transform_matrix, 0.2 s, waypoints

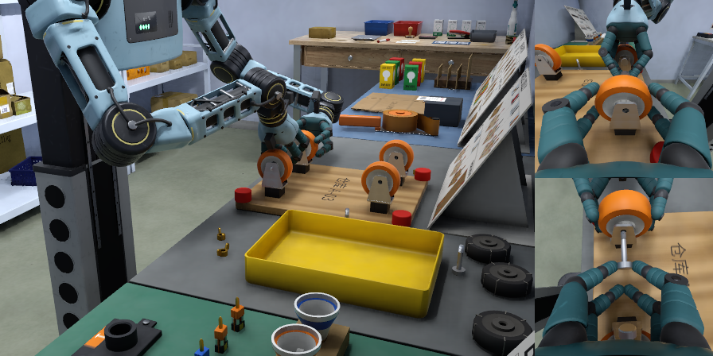R 372 117 921, 3 57 -82, 100 -5 0, 16, tips 18 -15 131, 19 18 131, -19 7 128, -19 -7 128. L 378 207 926, -2 -98 -20, -100 2 0, 62, tips 19 39 131, 19 -39 131, -19 -41 131, -19 40 131. Base. Camera 791 -1053 1316, -35 87 -34, 93 37 -1
right matrix: 0.037 0.999 0.028 0.372 0.820 -0.047 0.571 0.117 0.572 0.002 -0.820 0.921; gripper: 0.016; thumb: 0.018 -0.015 0.131; index: 0.019 0.018 0.131; middle: -0.019 0.007 0.128; ring: -0.019 -0.007 0.128
left matrix: -0.006 -1.000 -0.019 0.378 -0.204 0.019 -0.979 0.207 0.979 -0.002 -0.204 0.926; gripper: 0.062; thumb: 0.019 0.039 0.131; index: 0.019 -0.039 0.131; middle: -0.019 -0.041 0.131; ring: -0.019 0.040 0.131
base: 0.000 0.000 0.000

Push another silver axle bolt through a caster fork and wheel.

right matrix: 0.037 0.999 0.029 0.373 0.818 -0.047 0.573 0.121 0.574 0.003 -0.819 0.920; gripper: 0.003; thumb: 0.019 -0.009 0.129; index: 0.019 0.008 0.128; middle: -0.019 0.005 0.128; ring: -0.019 -0.005 0.128
left matrix: -0.006 -1.000 -0.019 0.378 -0.204 0.019 -0.979 0.207 0.979 -0.002 -0.204 0.927; gripper: 0.046; thumb: 0.019 0.032 0.130; index: 0.019 -0.028 0.130; middle: -0.019 -0.030 0.130; ring: -0.019 0.029 0.130
